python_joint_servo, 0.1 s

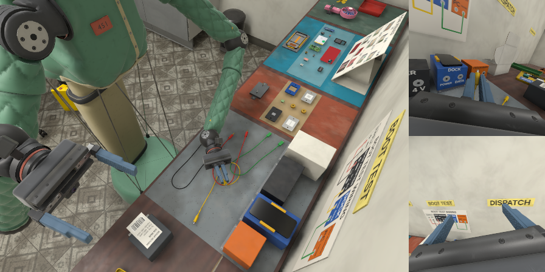R joints 11 42 28 140 -131 68 8, 623 -470 671, 99 15 -8, 16 -98 11, 110. L joints 40 31 -91 101 -72 -38 -64, 665 -113 114, 73 -68 3, -68 -73 -3, 10. Torso joints 891. Base. Camera 827 -511 1058, -30 47 -83, 85 52 -1
right.servo_j([0.198, 0.735, 0.482, 2.443, -2.289, 1.179, 0.139])
right.gripper.move(0.110)
left.servo_j([0.701, 0.539, -1.581, 1.771, -1.249, -0.670, -1.123])
left.gripper.move(0.010)
torso.move(0.891)
base.move(0.000, 0.000, 0.000)

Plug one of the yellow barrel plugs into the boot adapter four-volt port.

right.servo_j([0.197, 0.735, 0.481, 2.444, -2.290, 1.179, 0.139])
left.servo_j([0.681, 0.554, -1.553, 1.806, -1.051, -0.756, -1.272])
left.gripper.move(0.000)
base.move(0.000, 0.000, -0.001)
